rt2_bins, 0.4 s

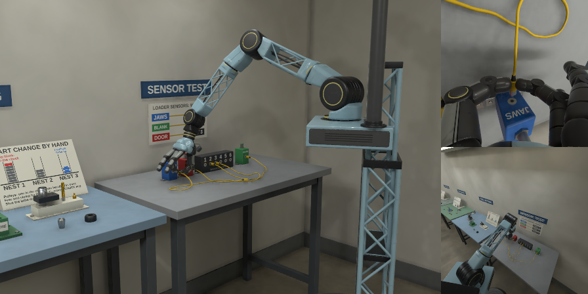R 816 -98 893, 19 33 -92, 45 81 38, 5, tips 0 -17 157, 30 95 176, 0 11 159, -30 95 176. Base. Camera 3 1891 1397, 28 -94 -17, -96 -29 0

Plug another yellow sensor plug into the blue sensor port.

0 135 124 128 128 128 128 255 128 128 128 128 128 128 128 128 128 128 128 128 128 128 128
